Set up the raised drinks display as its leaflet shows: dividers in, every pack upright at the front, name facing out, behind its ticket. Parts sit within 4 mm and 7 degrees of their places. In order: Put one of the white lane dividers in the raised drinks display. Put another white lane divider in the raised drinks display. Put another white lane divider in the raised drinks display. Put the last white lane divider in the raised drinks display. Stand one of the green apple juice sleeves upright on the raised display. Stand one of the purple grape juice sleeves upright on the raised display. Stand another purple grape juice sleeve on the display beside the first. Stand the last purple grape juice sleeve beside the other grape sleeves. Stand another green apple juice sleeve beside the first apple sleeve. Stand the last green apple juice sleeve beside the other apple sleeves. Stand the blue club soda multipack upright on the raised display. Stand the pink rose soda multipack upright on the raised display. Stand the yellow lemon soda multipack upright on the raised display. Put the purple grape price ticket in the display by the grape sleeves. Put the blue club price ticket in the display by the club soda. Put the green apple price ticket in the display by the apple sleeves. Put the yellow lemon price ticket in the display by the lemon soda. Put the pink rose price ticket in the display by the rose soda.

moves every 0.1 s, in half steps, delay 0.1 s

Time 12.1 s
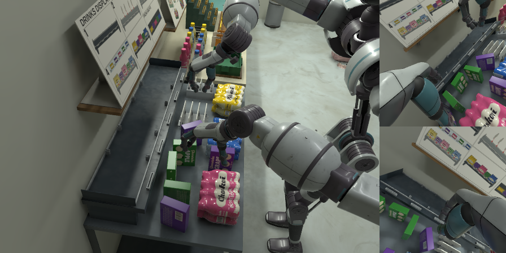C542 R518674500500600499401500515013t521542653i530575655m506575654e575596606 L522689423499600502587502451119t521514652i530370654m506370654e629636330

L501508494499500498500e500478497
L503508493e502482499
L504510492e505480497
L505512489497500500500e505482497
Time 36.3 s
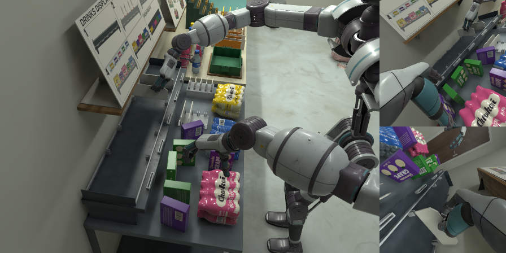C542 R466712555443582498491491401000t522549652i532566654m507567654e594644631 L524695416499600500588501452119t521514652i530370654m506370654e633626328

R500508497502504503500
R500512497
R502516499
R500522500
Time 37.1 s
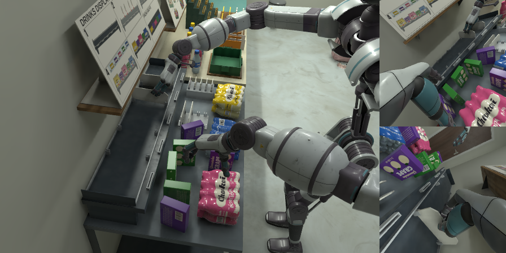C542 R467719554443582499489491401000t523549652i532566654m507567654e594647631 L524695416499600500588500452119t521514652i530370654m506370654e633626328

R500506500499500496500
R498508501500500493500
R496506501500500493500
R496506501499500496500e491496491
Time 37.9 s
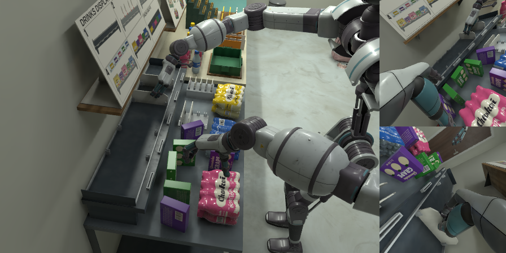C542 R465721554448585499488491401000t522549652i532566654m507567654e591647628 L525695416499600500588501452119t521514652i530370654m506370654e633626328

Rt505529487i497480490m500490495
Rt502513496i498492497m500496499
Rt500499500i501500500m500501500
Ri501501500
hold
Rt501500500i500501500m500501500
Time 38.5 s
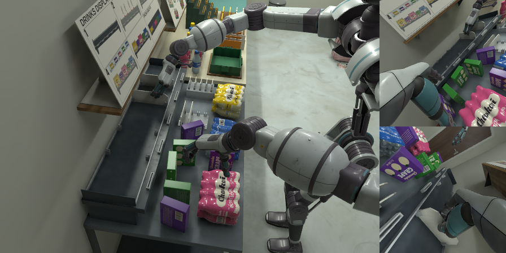C542 R466721554448585499488491401002t522546653i532568655m507569654e591647628 L525695416499600500588501452119t521514652i530370654m506370654e633626328

Rt501499500i500502500m500502500
Rt500495500i500506500m500506500
R500500500t500494500i499507500
Rt499496500i498505500m499503500
Ri498502500
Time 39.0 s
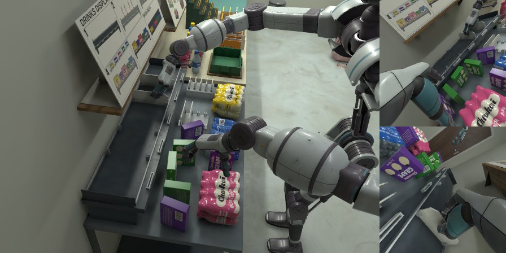C542 R466721554448585499488491401012t522542653i532574655m507574654e591647628 L524695416499600500588501452119t521514652i530370654m506370654e633626328

hold
hold
R503480500
R507458500
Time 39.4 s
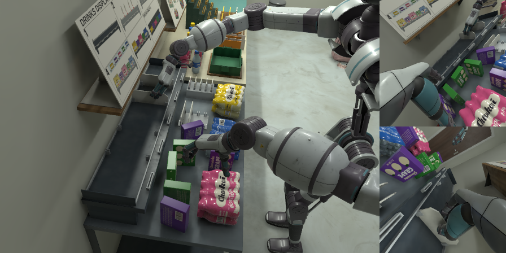C542 R466720554448585499488491401013t521541653i530575655m506574654e591647628 L524695416500600500588500452119t521514652i530370654m506370654e633626328

R518438497500506500500
R529436497502514499500e515432531
R528450498502522499500e511420529
R523466498502528499500e504418517
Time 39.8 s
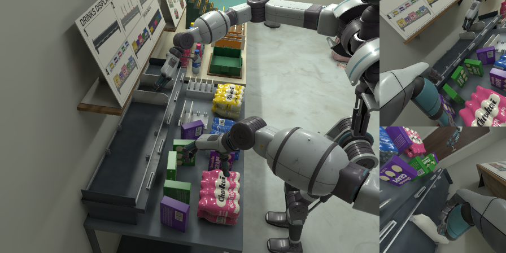C542 R470707554448585504479492403013t521541653i530575655m506574654e594633634 L525695416499600500588501452119t521514652i530370654m506370654e633626328

R522482497500528497500e502430510
R519480496500528500500e508456511
R525492497499528498500e514492512
R528492498499532498500e518514515
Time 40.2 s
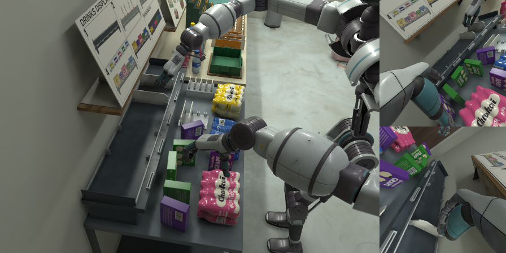C542 R476705553451586515459492409013t521541653i530575655m506574654e595625636 L525696416500600500588500452119t521514652i530370654m506370654e633626328

R532488497500536500500
R539504497502540499500 L501502502499500498500
R539506497502542499500
R538510495502540499500
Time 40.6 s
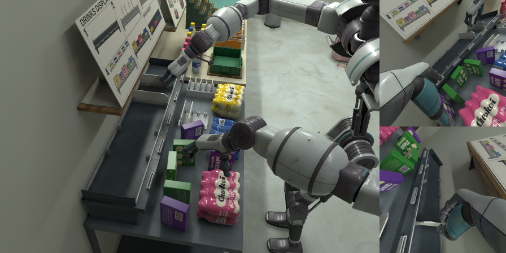C542 R484704554458586528435493424013t521541653i530575655m506574654e599632639 L525695416500600500588500452119t521514652i530370654m506370654e632626328

R541518496501540502500
R544522496501540502500
R544526496502540499500e490530485
R543532495502540499500e483528480
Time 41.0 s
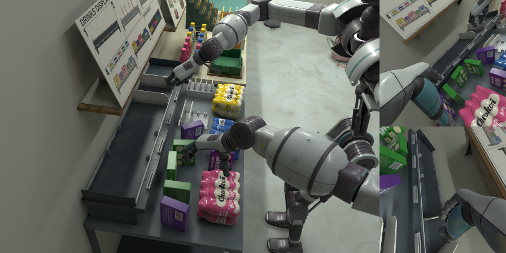C542 R493708553467587538416492446013t521541653i530575655m506574654e599639638 L525695416500600500588500452119t521514652i530370654m506370654e632626328

R541538496502540499500
R541544496502540496500
R539544497502540496500
R538548498503540498500
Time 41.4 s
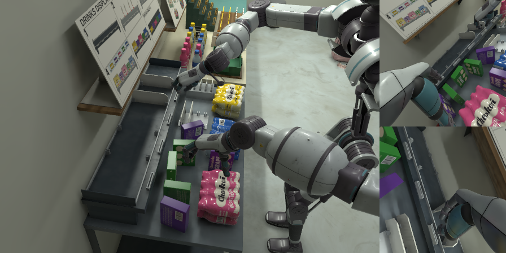C542 R502716553481587545404493473013t521541653i530575655m506574654e596647633 L524695416500600500588500452119t521514652i530370654m506370654e632626328

R535552498502540499500e476540463
R529558497500540497500e477540460
R525560497502540496500e479544456
R520568498502532496500e484546460
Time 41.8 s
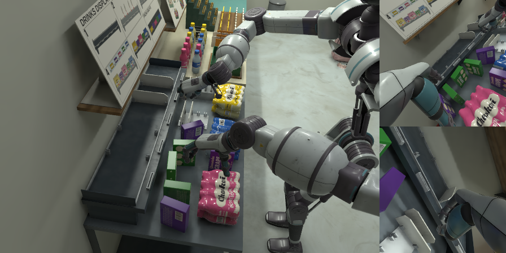C542 R509727553495587549400494502013t521541653i530575655m506574654e592656625 L524695416500600500588500452119t521514652i530370654m506370654e632626328

R516578499502522499500e492546467
R510576500502512499500
R503556500 L500498500
R502534499
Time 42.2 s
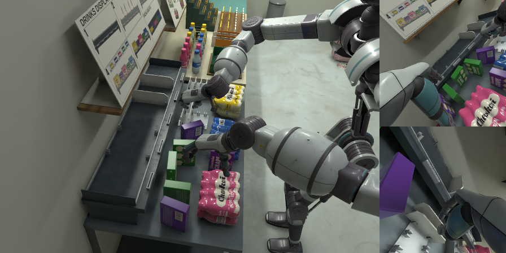C542 R511741553502587549401495512013t521541653i530575655m506574654e591664620 L524695416500600500588500452119t521514652i530370654m506370654e632626328

hold
hold
R500504500
R501522502
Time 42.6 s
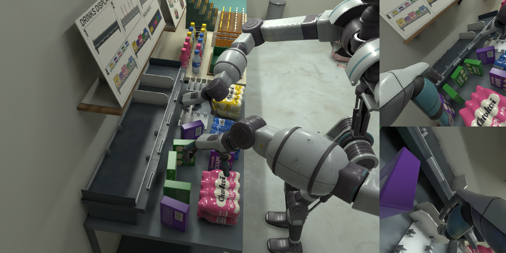C542 R511743553501587549401495512013t521541653i530575655m506574654e591665620 L524695416500600500588500452119t521514652i530370654m506370654e632626328

R501536502501500502500
R502542499e500516490
R499534498e499510491 L500500500
R499520498
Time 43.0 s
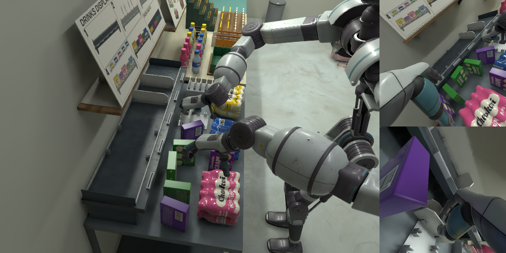C542 R511751553501587550401494512013t521541653i530575655m506574654e592668618 L524695416500600500588500452119t521514652i530370654m506370654e632626328

hold
hold
hold
Rt500503500i500497500m500497500
Rt500504500i500495500m500496500
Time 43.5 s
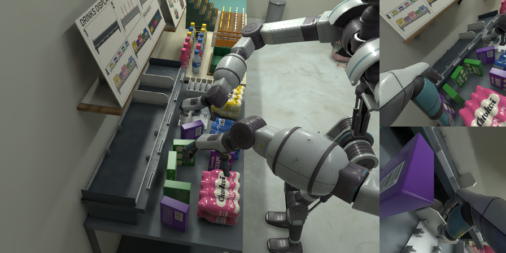C542 R511752553501587550401494512013t521541653i530575655m506574654e592669618 L525695416500600500588500452119t521514652i530370654m506370654e632626328

hold
Rt500504500i500495500m500496500
Rt500503500i500495500m500496500
Rt500503500i500495500m500496500
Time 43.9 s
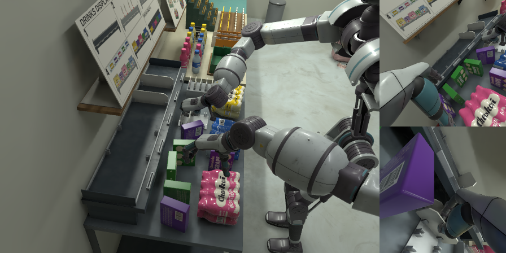C542 R511752553501587550401494512003t521546653i530569655m506569654e592669618 L525695416500600500588500452119t521514652i530370654m506370654e632626328

Rt500499500i500499500m500495500
Rt501512496i499492496m500497498
Rt503525490i499483493m501493496
Rt505536484i499477489m501490494
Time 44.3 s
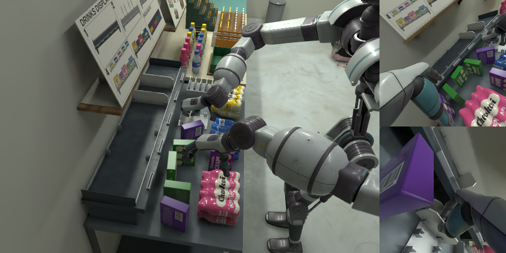C542 R511752553501587550401494512000t522548652i530567654m506567654e592669618 L524695416500600500588500452119t521514652i530370654m506370654e632626328

Rt504534484
Ri499477489m501489494
hold
hold
R500480500
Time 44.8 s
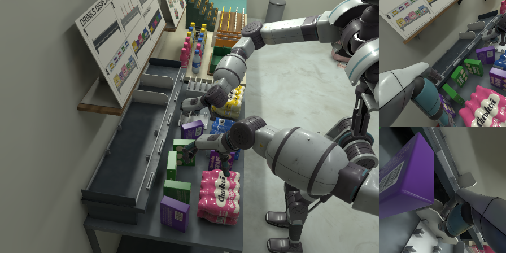C542 R511752553501587550401494512000t522549652i531567654m507567654e592669618 L524695416500600500588500452119t521514652i530370654m506370654e632626328

R500458500
R500432500e496468515
R499418498e493460517
R494404495502494499500e491452518
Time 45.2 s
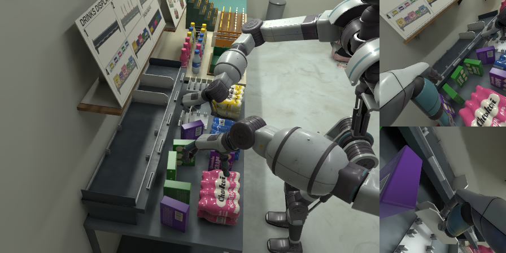C542 R511739553500587550401493512000t522549652i531566654m507567654e591663621 L524695416500600500588500452119t521514652i530370654m506370654e632626328

R490400490502486499500e491448518
R481396479502476499500e491442518
R473398472502470499500e490440514
R469406466502466499500e490442510
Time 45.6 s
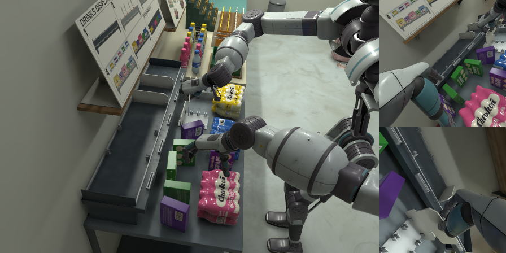C542 R507718549492586550400494495000t522549652i531566654m507567654e589652624 L525695416500600500588500452119t521514652i530370654m506370654e632626328

R463412460502462499500e489446508
R459422455502462499500e487452502
R455428453500462500500e486456498
R451434451500462500500e485460493
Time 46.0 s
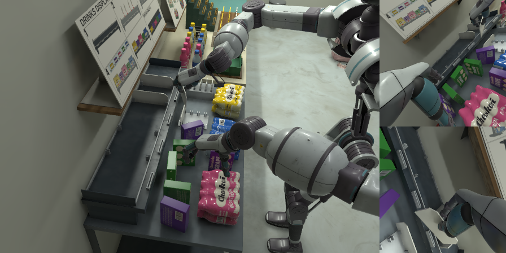C542 R498700540479585548405494468000t522549652i531566654m507567654e586641624 L524695416500600500588500452119t521514652i530370654m506370654e632626328

R450444449500462500500e484466487
R448452446500462500500e481470484
R447460445498462501500e482472481
R447472445498462501500
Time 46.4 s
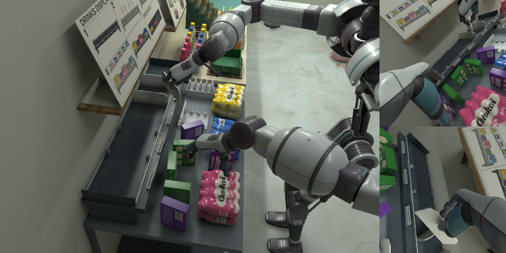C542 R487690528467585541418495443000t522549652i531566654m507567654e582634620 L525695416500600500588500452119t521514652i530370654m506370654e632626328

R445478446500460503500
R448492446501460502500
R447500449501462502500
R447508449498462501500e478492469
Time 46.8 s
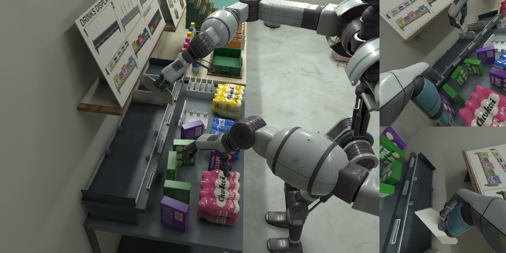C542 R475687516456584531437496422000t522549652i531566654m507567654e577631614 L525695416500600500588500452119t521514652i530370654m506370654e632626328

R451520451498462501500e478494469
R456532455498460501500e479500466
R457542459500460503500e480504465
R460552464500462503500
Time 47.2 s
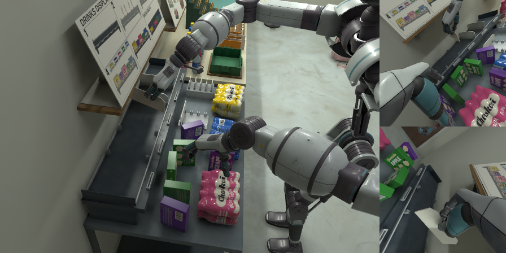C542 R465692505448583517462496408000t522549652i531566654m507567654e573630607 L524695416500600500588500452119t521514652i530370654m506370654e632626328

R465566468498464501500t505532485m500488494
R472568473498468501500
R479564480498472501500
R488554489498484501500
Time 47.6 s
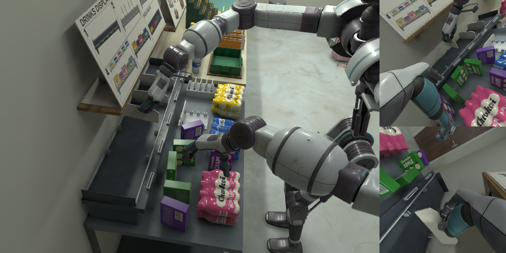C542 R458705499445583504485495401000t522549652i531566654m507567654e569637599 L524695416500600500588500452119t521514652i530370654m506370654e632626328

R495544496498494501500
R502524499e499510496
hold
R500498500501500502500
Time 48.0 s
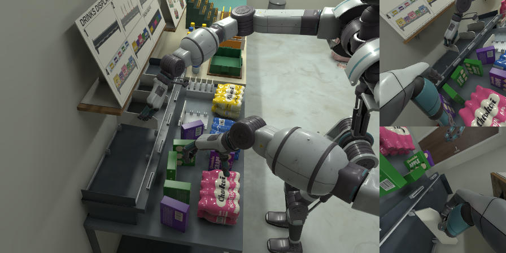C542 R458711498444583502488494401000t522549652i531566654m507567654e569641597 L524695416500600500588500452119t521514652i530370654m506370654e632626328

hold
hold
R502508499498498501500
R502514496
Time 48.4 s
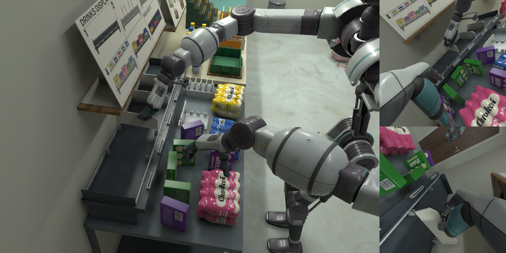C542 R458712498443582502488494401000t522549652i531566654m507567654e569641597 L524695416500600500588500452119t521514652i530370654m506370654e632626328

R502520499500500503500
R500518500500500503500
R503522500
R502520499
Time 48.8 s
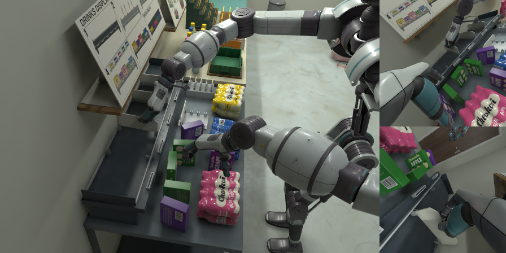C542 R458716498443582501489494401000t522549652i531567654m507567654e570644597 L525695416500600500588500452119t521514652i530370654m506370654e632626328

R503514498499500498500
R504512499499500496500
R503508500499500496500
R500506500499500496500
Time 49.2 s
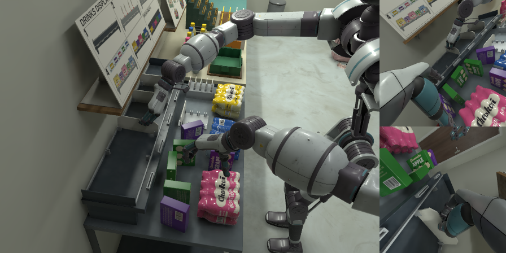C542 R458719498444583501488493401000t522549652i531566654m507567654e570646596 L524695416500600500588500452119t521514652i530370654m506370654e632626328

R498506501500500493500
R497508500
R497508500499500496500
R497508502499500496500
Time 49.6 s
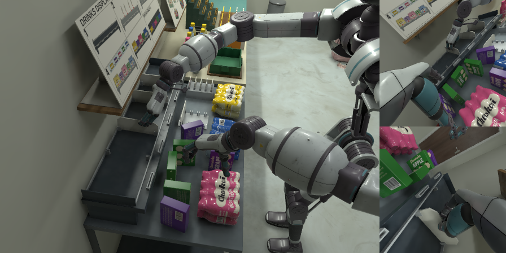C542 R458720498447585501488493401000t522549652i531566654m507567654e570648594 L524695416500600500588500452119t521514652i530370654m506370654e632626328

R498506501
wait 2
Rt504525490i498482492m500490495
Rt501509498i499494498m500497499
Rt500499500i500501500m500501500
hold
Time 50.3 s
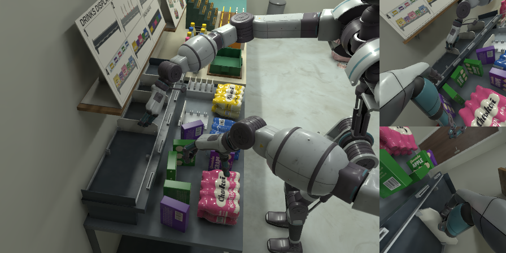C542 R458721498448586500488493401000t522548653i530567655m507568654e570648594 L525695416500600500588500452119t521514652i530370654m506370654e632626328

Ri501501500m500501500
Rt501500500m500501500
Rt501498500i500503500m500503500
Rt500495500i500506500m500506500
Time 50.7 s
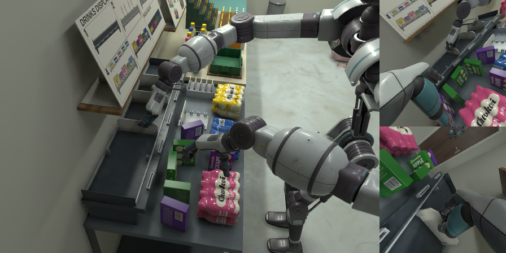C542 R458721498448586501488493401003t522546653i531569655m507570654e570649594 L524695416500600500588500452119t521514652i530370654m506370654e632626328

Rt500494500i499507499
R500500500t499496500i499504500m499503500
hold
hold
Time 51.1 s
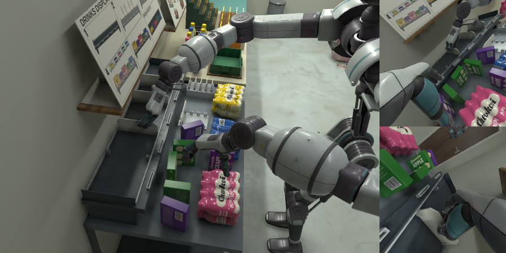C542 R458721498448586501488493401014t522541653i530575654m506575654e570649594 L525695416500600500588500452119t521514652i530370654m506370654e632626328

R503480500
R507458500e499466516
R518442505497506500500
R528446509496514498500
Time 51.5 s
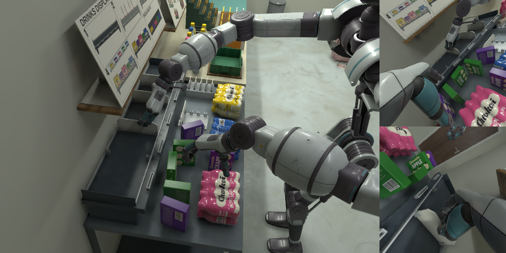C542 R459715498448585501488493401014t521541653i530575655m506575654e570642597 L524695416500600500588500452119t521514652i530370654m506370654e632626328

R531464520493524497500
R529482531491532497500
R531500537488536496500
R533506540487538499500
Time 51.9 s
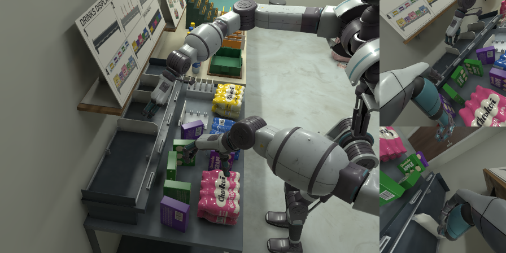C542 R465709503450587505469488406014t521541653i530575655m506575654e574637607 L525695416500600500588500452119t521514652i530370654m506370654e632626328

R538512544487538502500
R540514550487538502500
R542518553487538502500
R543522555488538504500
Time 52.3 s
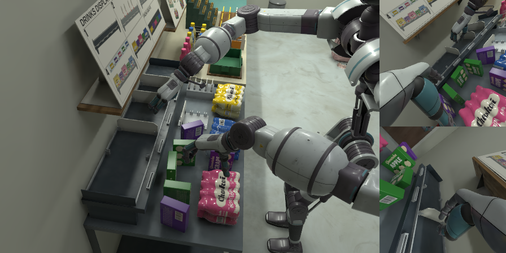C542 R474711513453587510444479420014t521541653i530575655m506575654e584652618 L525695416500600500588500452119t521514652i530370654m506370654e632626328

R545528554489538505500
R545530554490538507500
R546532556490538507500
R544536557490538507500e558562520
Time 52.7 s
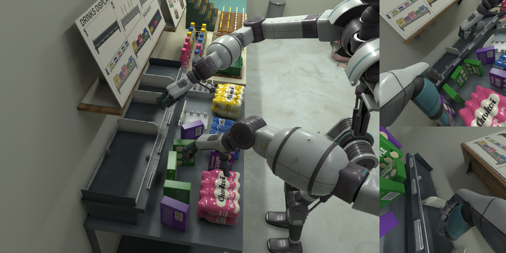C542 R483716525453587515426471440014t521541653i530575655m506575654e598668625 L524695416500600500588500452119t521514652i530370654m506370654e632626328

R543538555493538507500e554558514
R543540551493538507500e551558506
R542544546494538509500e548560498
R537542543495540511500e541556493
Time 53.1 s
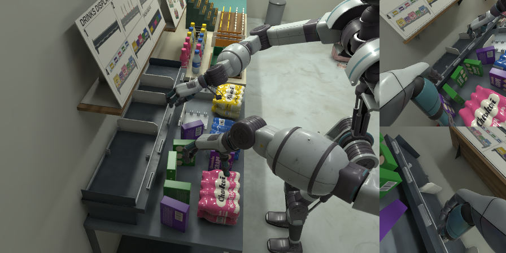C542 R493724537454586521414463465014t521541653i530575655m506575654e609680628 L525695416500600500588500452119t521514652i530370654m506370654e632626328

R534546538495538511500
R528546534495536511500
R523552526497532507500
R517556517499524506500
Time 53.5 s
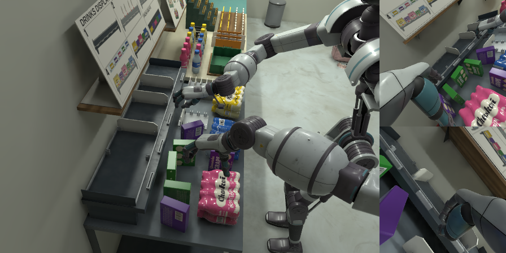C542 R499733545454584529411455491014t521541653i530575655m506575654e616691625 L525695416500600500588500452119t521514652i530370654m506370654e632626328

R507554507501514504500e510528479
R504548502
R500526500
hold
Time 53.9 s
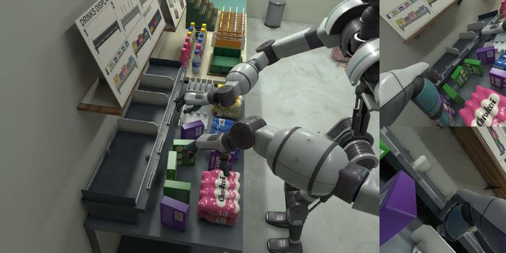C542 R501743547455583533412453499014t521541653i530575655m506575654e618695621 L524695416500600500588500452119t521514652i530370654m506370654e632626328

hold
hold
R500518500
R500534500502498499500
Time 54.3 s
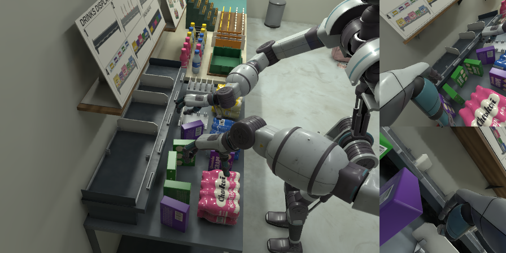C542 R501743547455583533412453499014t521541653i530575655m506575654e618696621 L525695416500600500588500452119t521514652i530370654m506370654e632626328

R502542499
R501538502500500500500
R503536500e503510493
R500530500e499506496
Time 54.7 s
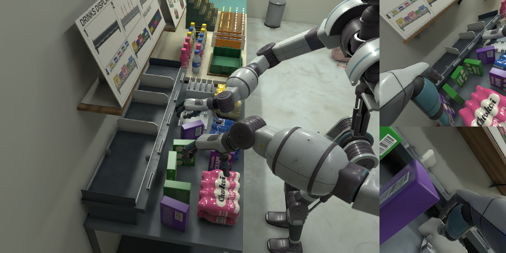C542 R501752547455583533412453498014t521541653i530575655m506575654e620699619 L524695416500600500588500452119t521514652i530370654m506370654e632626328

R498518501
hold
hold
hold
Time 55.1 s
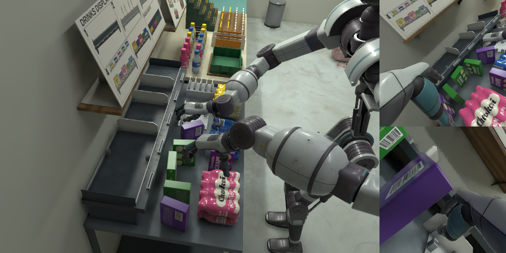C542 R501755547455583533412453498014t521541653i530575655m506575654e620699619 L524695416500600500588500452119t521514652i530370654m506370654e632626328

Rt500502500i500496500m500497500
Rt500504500i500495500m500495500
Ri500495500m500495500
Rt500503501i500494500m500495500
